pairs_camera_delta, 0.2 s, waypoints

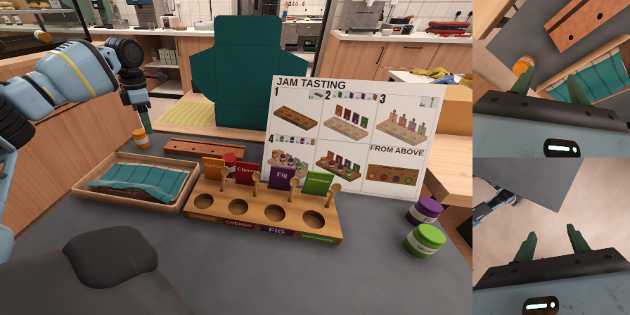R 386 286 46, 1 78 62, 90 -27 33, 60. L -288 -105 628, -1 80 61, 49 53 -69, 64. Base. Head 40 38. Camera 418, 0 -79 -62

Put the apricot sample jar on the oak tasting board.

R: position x=+0 y=+0 z=+1 | L: position x=-55 y=-21 z=+42 rotation rx=+0.3 ry=-7.5 rz=-5.4 grip=+4 | base forward=-1 left=+0 turn_left=+0.0
